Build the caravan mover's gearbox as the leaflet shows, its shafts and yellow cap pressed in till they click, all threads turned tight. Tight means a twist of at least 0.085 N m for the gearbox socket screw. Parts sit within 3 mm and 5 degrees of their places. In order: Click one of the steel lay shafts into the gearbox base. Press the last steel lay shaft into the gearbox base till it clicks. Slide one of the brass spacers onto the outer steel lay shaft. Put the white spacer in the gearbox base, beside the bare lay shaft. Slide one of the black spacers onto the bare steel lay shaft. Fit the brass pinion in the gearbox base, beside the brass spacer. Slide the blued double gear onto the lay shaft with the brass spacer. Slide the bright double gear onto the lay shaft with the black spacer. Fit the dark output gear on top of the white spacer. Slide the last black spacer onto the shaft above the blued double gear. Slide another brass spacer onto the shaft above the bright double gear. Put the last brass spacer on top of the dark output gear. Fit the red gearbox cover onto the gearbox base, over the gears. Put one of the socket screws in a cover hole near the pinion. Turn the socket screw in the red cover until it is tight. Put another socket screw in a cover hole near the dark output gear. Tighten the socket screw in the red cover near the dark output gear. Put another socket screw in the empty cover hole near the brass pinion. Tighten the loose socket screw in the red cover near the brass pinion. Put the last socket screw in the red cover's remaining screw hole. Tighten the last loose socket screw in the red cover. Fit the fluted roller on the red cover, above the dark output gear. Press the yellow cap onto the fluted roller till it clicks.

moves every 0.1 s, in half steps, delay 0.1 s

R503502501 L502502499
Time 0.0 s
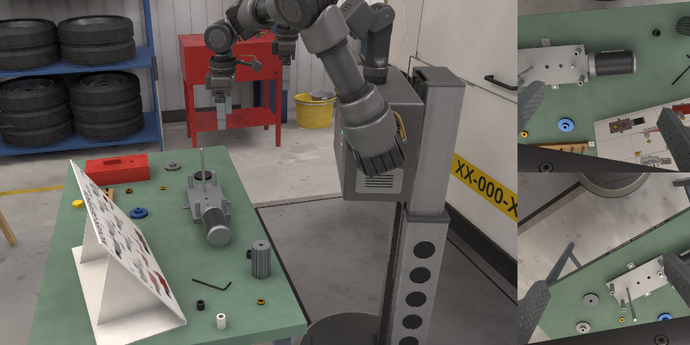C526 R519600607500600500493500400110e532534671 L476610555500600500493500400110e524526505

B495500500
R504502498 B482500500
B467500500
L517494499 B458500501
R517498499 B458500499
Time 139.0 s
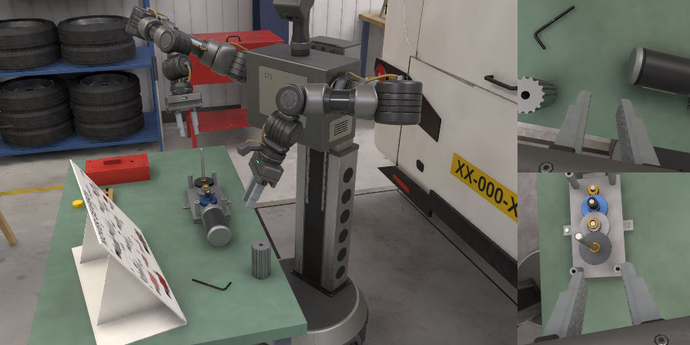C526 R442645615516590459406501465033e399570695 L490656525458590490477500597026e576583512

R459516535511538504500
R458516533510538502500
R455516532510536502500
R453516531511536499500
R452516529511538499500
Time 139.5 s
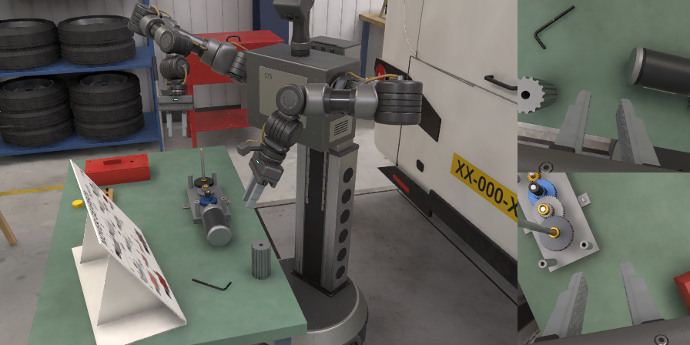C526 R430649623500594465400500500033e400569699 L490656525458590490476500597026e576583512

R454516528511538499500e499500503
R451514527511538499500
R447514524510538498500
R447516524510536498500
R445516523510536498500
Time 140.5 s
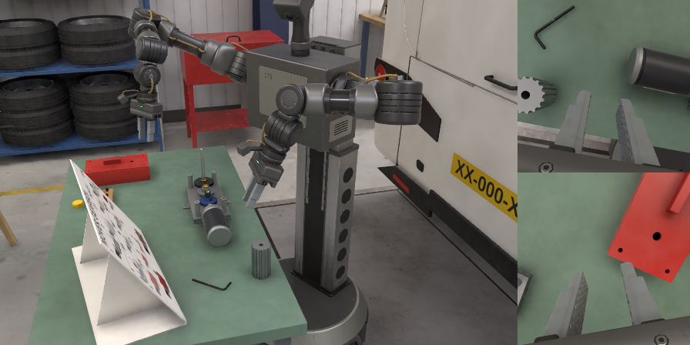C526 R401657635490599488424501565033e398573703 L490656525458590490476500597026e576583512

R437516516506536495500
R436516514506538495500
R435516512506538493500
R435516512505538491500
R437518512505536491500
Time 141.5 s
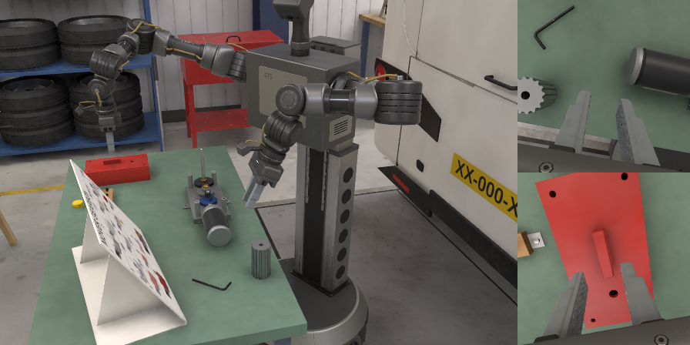C526 R370667641500600500474500596033e394582696 L490656525458590490476500597026e576583512

hold
hold
hold
hold
R503516501e499504487
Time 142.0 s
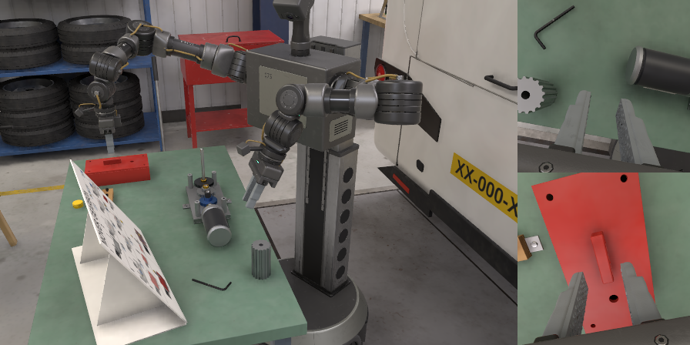C526 R370668641500600500474500597033e394583696 L490656525458590490476500597026e576583512

R503534503
R503544503
R503546501
R503538501
R503526503
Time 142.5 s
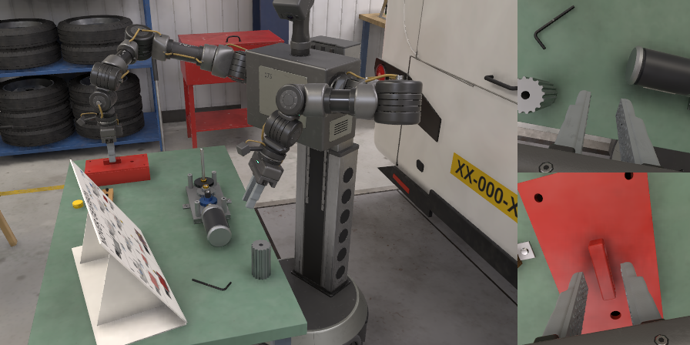C526 R370678641500600500474500597033e393587695 L490656525458590490476500597026e576583512

R503512501
hold
hold
R501500502500502500466
hold
hold
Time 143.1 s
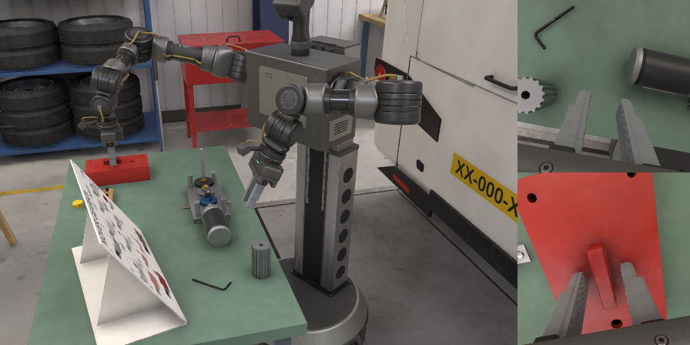C526 R370680641500600500474500597033e393589695 L490656525458590490476500597026e576583512

hold
hold
hold
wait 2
R506482499500498500500
R513462494500494500500
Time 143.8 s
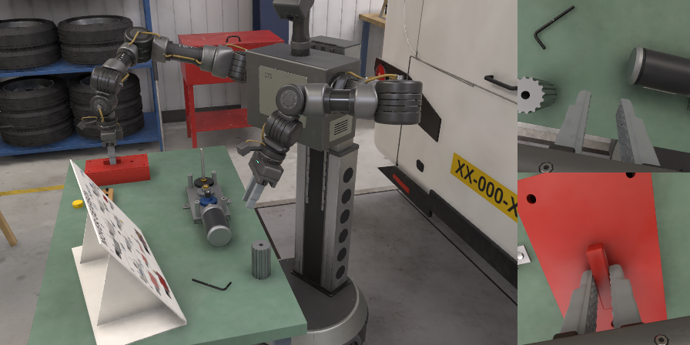C526 R370680641500600500475500597013e393589695 L490656525458590490476500597026e576583512

R535446480498482501500
R561436465498470501500
R576436456500464500500e514458465
R577442453502462499500e516458459
R577446453499462498500e517460457
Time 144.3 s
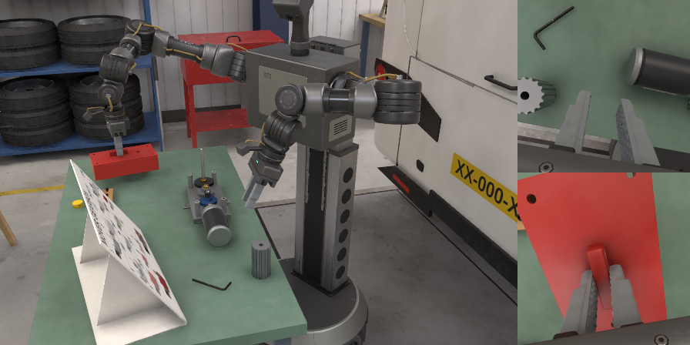C526 R381668634499600500456500590013e395581693 L490656525458590490476500597026e576583512

R576446454499462498500e521458455
R578446455500462500500e530444451
R579446457500462500500e534444449
R579444457500460500500e534452449
R578446455500460500500e534458449
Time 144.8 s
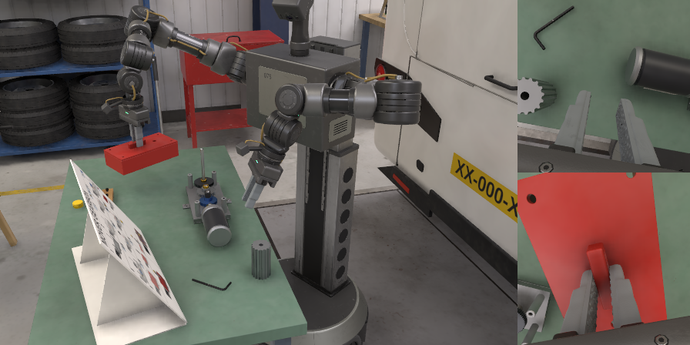C526 R400655622500600500428500569013e401568683 L490656525458590490476500597026e576583512

R578446455500462500500e536460448
R572452460499466498500e535466453
R547466474499478498500e524478467
R519486493500492500500e509494482 L503500503
Re501502493
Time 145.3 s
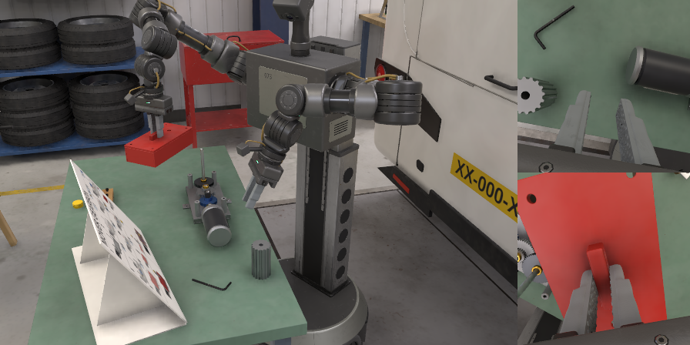C526 R418643611500600500410500543013e410558672 L491656525458590490476500597026e576583512

hold
R501496502
hold
hold
R503496503
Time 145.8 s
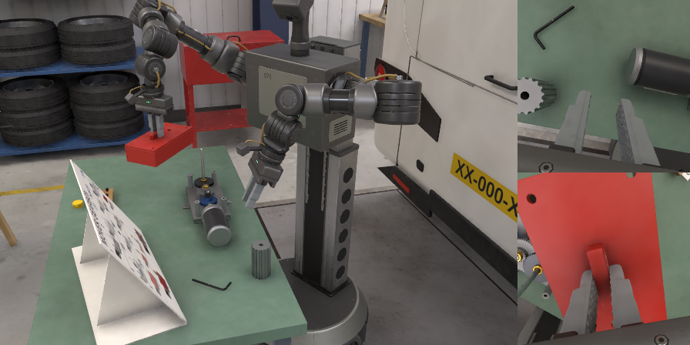C526 R418643611500600500410500543013e410558672 L490656525458590490477500597026e576583512

hold
R504496505
hold
hold
hold
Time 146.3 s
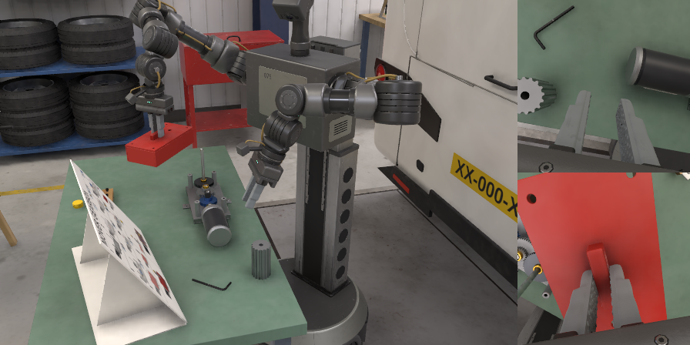C526 R419643611500600500410500543013e410558672 L490656525458590490476500597026e576583512

hold
R506480499500498500500
R515464495500494500500
R538456482500482500500
R559460470500472500500
